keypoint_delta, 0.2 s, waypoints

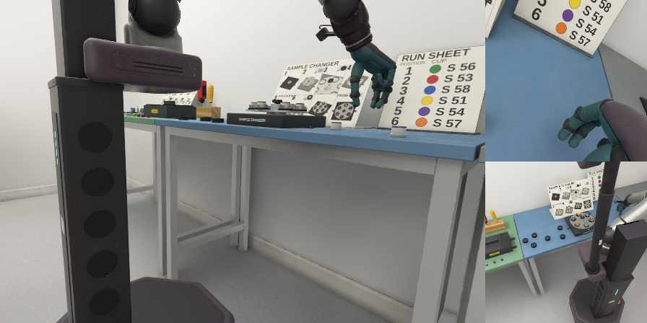R 308 -37 705, 0 100 0, 94 0 34, 47, tips 15 16 124, 24 77 125, 6 78 125, -10 41 66, -21 39 60. Base. Camera 861, 1 17 98, 100 -3 0

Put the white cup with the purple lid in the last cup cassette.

R525517437494500502505500498t500500500i500500500m500501500r500499499l500500499 B500500500
